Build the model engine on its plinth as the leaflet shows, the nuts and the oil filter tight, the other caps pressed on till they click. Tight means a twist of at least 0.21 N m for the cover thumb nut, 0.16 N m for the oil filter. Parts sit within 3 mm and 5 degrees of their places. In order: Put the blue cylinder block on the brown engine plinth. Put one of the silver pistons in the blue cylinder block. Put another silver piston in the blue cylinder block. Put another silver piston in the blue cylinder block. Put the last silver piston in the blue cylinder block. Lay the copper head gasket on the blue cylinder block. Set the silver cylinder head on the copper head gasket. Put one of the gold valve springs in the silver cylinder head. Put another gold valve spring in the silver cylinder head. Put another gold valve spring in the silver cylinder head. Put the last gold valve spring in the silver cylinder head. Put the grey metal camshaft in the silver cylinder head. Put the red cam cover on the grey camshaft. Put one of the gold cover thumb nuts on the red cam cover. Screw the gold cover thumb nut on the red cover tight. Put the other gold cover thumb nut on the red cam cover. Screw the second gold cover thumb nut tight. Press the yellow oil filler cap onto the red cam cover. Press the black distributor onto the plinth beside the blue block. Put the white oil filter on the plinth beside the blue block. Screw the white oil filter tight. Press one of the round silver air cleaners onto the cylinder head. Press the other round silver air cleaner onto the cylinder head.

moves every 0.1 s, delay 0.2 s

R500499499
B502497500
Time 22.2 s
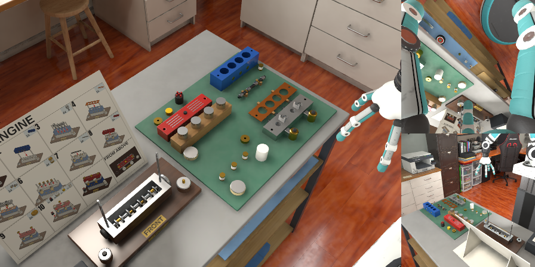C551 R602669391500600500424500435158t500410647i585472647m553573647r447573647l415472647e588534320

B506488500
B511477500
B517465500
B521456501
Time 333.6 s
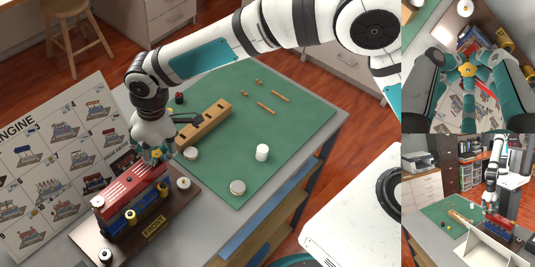C551 R474689391500600500417500444021t500481647i516492647m512513646r491517647l482496646e558573367

R502498500500521500500
R502498500500521501500i484514489m486489490r506479488l519499490
R502498500500521501500
R502498500499521500500i484515489m485490490r505478488l519497490
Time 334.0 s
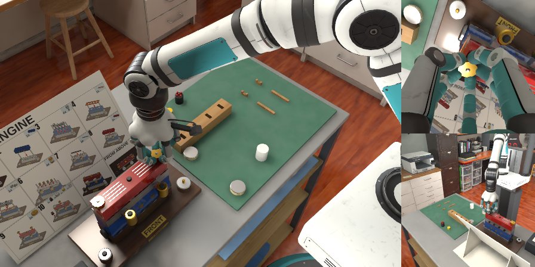C551 R474689391499600500403499475021t500481647i516491647m513512646r492517647l482497646e558572367

R501498500499519500500
R502498500500511500500i484516489m484490490r504478488l519496490
hold
Ri485518488m484491490r504478488l520495490
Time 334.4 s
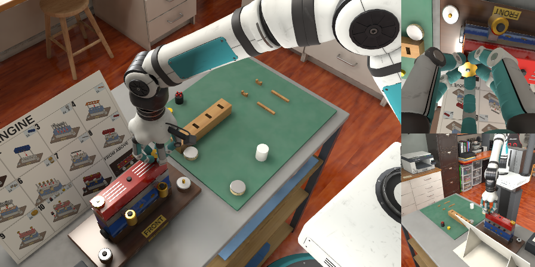C551 R474689391499600500400499498021t500481647i516491647m513512646r491517647l482497646e558573367

hold
Rm483490490r508481488l520494490
R501498500t500512493i484515488m485489490r510484489l519496490
Rt500506497i492506496m492495496r505492496l509499496
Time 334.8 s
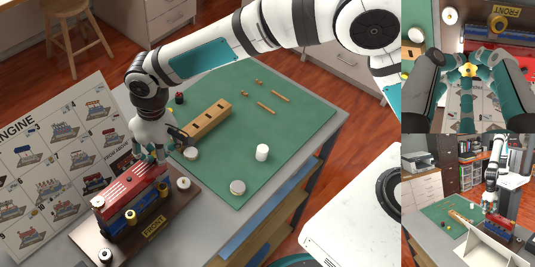C551 R475689391499600500400499499020t500482646i517493647m512514646r486513647l482496646e558573367

Rt500499500i500500501m501500500r501500500l500501500
Ri501500500r500501500l499500500
Rm500501500r499500500
Rt500500499i501501499r499500499l500499499
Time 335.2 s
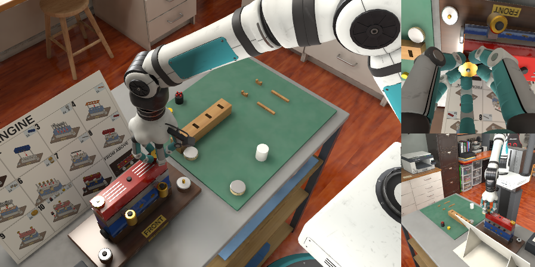C551 R474689391499600500400499499024t500480647i518491648m514514647r486515647l480497647e558573367

Rt500499499i501501499m500502499r499501499l499499499
Rt500495499i506500499m502505499r497505499l495497499
Rt500493500i508500499m502506500r498506500l494496500
Rt500496501i506500500r499505500l496497501
Ri502501500l499498501
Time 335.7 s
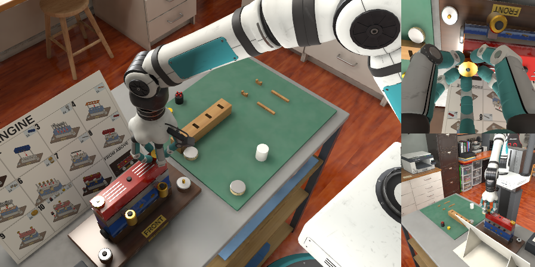C551 R474689391499600500400499500034t500474646i524491646m515520646r484519646l476493646e558573367

Rm500501500r501501500
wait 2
Rt500503500i499500500m499499500r501499500l501500500
Rt500506500i496501500m497496500r503496500l505501500
Rt500509500i492502500m495493500r505493500l508502500
Rt500506500i490503500m493492500r506492500l510503500
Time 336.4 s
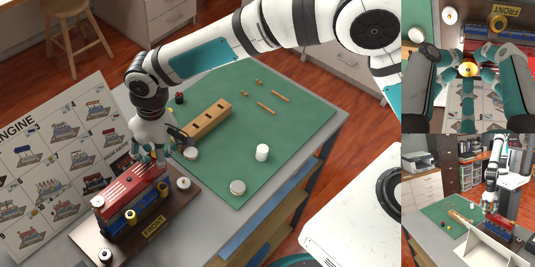C551 R474689391499600500400499500029t500478647i523492646m514519647r486519647l478493647e558573367

Rt500501500i496502500m497496500r503496500l505502500
Rt500503499i498501499m499498499r502498499l502501499
Rt500509495i491503494m494492494r506492494l509503494
Rt500514493i484505490m490486490r511486490l517505490
Rt500516491i481506488m488484488r512483487l520506488
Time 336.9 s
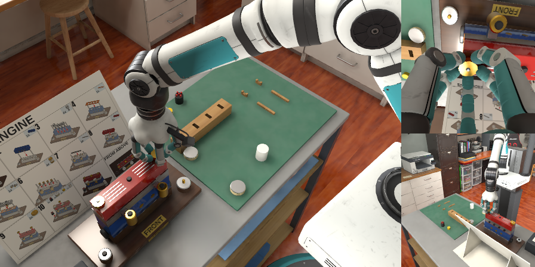C551 R474689391499600500400499500023t500481648i520493647m512516647r488516648l481494647e558573367

Rr512484488
R501498500500502500500
R501498500500510500500
R501498500500517500500
R501498500500520501500
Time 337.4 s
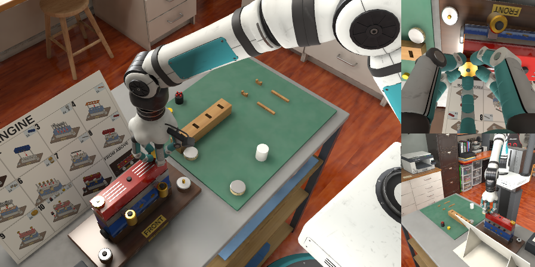C551 R474689391500600500400500506020t500482647i518493646m512514646r489515646l482495646e558573367

R501498499500520501500i482508490m486487489r510483489l519502489
R501498499500520500500i483509489m484488489r508483489l520500489
R501498499500521500500
R501498499500521501500i484511489m481489488r505481489l520497489
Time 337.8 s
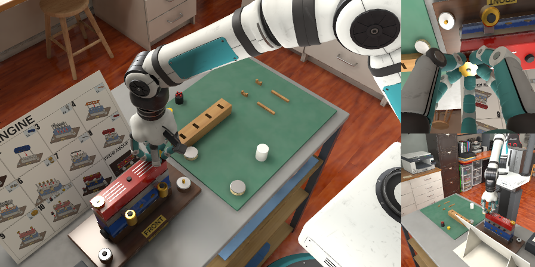C551 R475689392499600500405499531021t500482647i517491646m515512646r492516646l482497646e558573367

R501498500500521501500i485512490m480490488r503480489
R500498500499521500500i485513490m479491488r503479489
R500498500499520500500
R500498500500513501500i486513490m478491488r502478489l518501490
